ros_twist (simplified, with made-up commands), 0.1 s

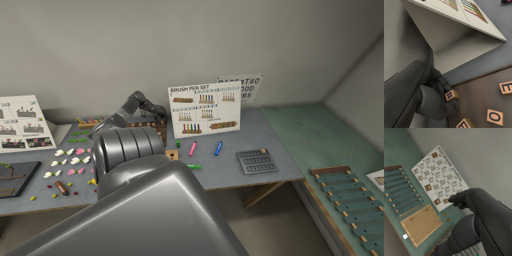R 442 -410 481, 0 0 -100, 100 0 0, 96, tips 15 -12 123, 21 106 124, 4 106 125, -13 107 122, -28 104 102. L 215 700 27, 0 0 -100, -97 23 0, 11, tips 15 -28 125, 15 -65 126, 6 -43 74, -10 -40 66, -21 -39 60. Base. Head 57 48. Camera 33 67 670, 37 55 -75, 83 -55 0

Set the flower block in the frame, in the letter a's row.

right_twist: {linear: {x: 0.000, y: 0.000, z: 0.000}, angular: {x: 0.00, y: 0.00, z: 0.00}}
right_gripper: {position: 0.096}
right_thumb: {thumb_x: 0.000, thumb_y: 0.000, thumb_z: 0.000}
right_index: {index_x: 0.000, index_y: 0.000, index_z: 0.000}
right_middle: {middle_x: 0.000, middle_y: 0.000, middle_z: 0.000}
right_ring: {ring_x: 0.000, ring_y: 0.000, ring_z: 0.000}
right_little: {little_x: 0.000, little_y: 0.000, little_z: 0.000}
left_twist: {linear: {x: 0.000, y: 0.000, z: 0.000}, angular: {x: -0.01, y: -0.01, z: -0.09}}
left_gripper: {position: 0.003}
left_thumb: {thumb_x: 0.000, thumb_y: 0.000, thumb_z: 0.000}
left_index: {index_x: 0.000, index_y: 0.010, index_z: 0.001}
left_middle: {middle_x: 0.000, middle_y: 0.000, middle_z: 0.000}
left_ring: {ring_x: 0.000, ring_y: 0.000, ring_z: 0.000}
left_little: {little_x: 0.000, little_y: 0.000, little_z: 0.000}
cmd_vel: {linear: {x: 0.000, y: 0.000}, angular: {z: 0.00}}
head: {pan: 0.00, tilt: 0.00}
